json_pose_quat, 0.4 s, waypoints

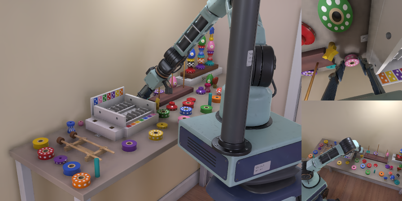R 671 -6 40, 56 26 -79, -43 90 0, 51. Base. Camera -613 630 591, 82 -44 -36, -47 -88 1
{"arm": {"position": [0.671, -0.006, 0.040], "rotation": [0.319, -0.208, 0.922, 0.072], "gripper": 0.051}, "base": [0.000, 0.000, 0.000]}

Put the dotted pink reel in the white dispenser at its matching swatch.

{"arm": {"position": [0.662, -0.003, 0.114], "rotation": [0.232, -0.054, 0.949, 0.204], "gripper": 0.046}}
